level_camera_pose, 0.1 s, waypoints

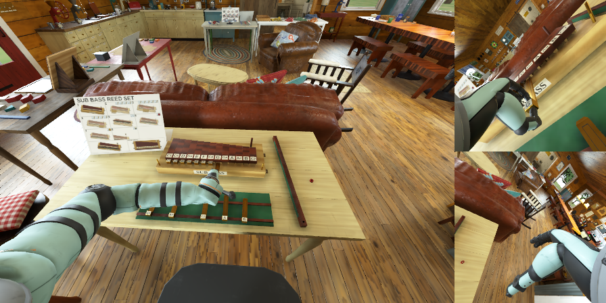R 476 141 322, 0 100 0, 53 0 85, 81, tips 13 -10 103, 18 89 104, 3 90 105. L -54 595 379, -1 98 21, 5 21 -98, 6, tips 14 -26 90, 15 -52 91, 5 -37 53. Base. Camera 1449, 0 73 69, 100 0 0
R619535330500600500553500585081t500500500i500500500m500500500 L486649345499598521505521402006t500500500i500500500m500500500 B500500500

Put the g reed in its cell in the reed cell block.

R619535330500600500552500585081 L487649356499598522504522402000t501495497i501505498m500501501 B500499500
